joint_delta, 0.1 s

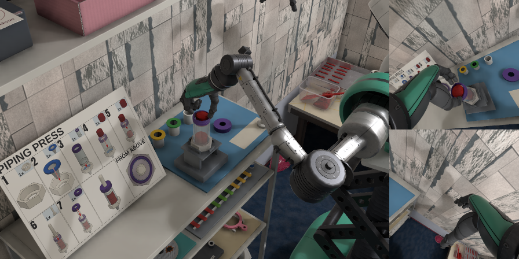R joints 120 38 -74 100 -101 98 -120, 514 -97 323, 0 0 -100, 100 0 0, 96, tips 15 -12 123, 21 106 124, 4 106 125, -13 107 122, -28 104 102. L joints 4 89 28 115 79 -81 33, 470 404 213, 0 -1 -100, -99 -15 0, 40, tips 15 -19 124, 24 -74 125, 6 -74 125, -10 -41 66, -22 -39 59. Torso joints 219. Camera -134 1256 1051, 45 -61 -66, -81 -59 -1

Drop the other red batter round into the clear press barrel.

R500501500501500500500500 L507509504511530503479507t500502500i500496500m500496500r500500500l500500500
